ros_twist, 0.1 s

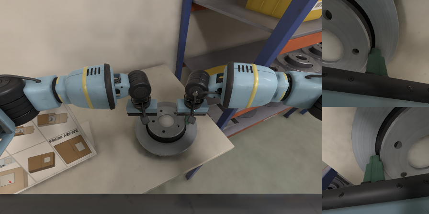R 489 -116 68, 0 0 -100, 0 100 0, 0. L 487 70 68, 0 0 -100, -1 100 0, 0. Base. Head 0 50. Camera 177 0 538, 64 0 -77, 0 -100 0

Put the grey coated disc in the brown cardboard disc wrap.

right_twist: {linear: {x: 0.000, y: 0.022, z: -0.001}, angular: {x: 0.00, y: 0.00, z: 0.00}}
right_gripper: {position: 0.000}
left_twist: {linear: {x: -0.002, y: -0.023, z: -0.003}, angular: {x: 0.00, y: 0.00, z: 0.00}}
left_gripper: {position: 0.000}
cmd_vel: {linear: {x: 0.000, y: 0.000}, angular: {z: 0.00}}
head: {pan: 0.00, tilt: 0.00}
